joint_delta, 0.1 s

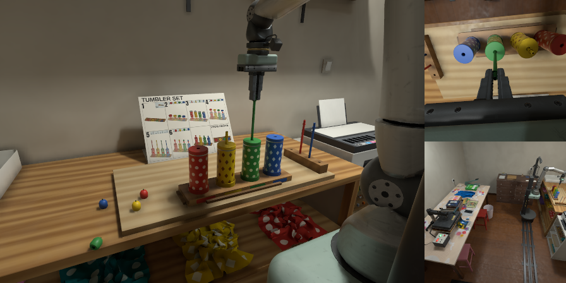R joints -7 3 -5 102 0 75 2, 458 19 317, 1 0 -100, 0 100 0, 7. Torso joints 468. Base. Camera -148 447 419, 86 -40 -33, -42 -91 1

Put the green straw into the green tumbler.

R501513501551501436500501 B500500500
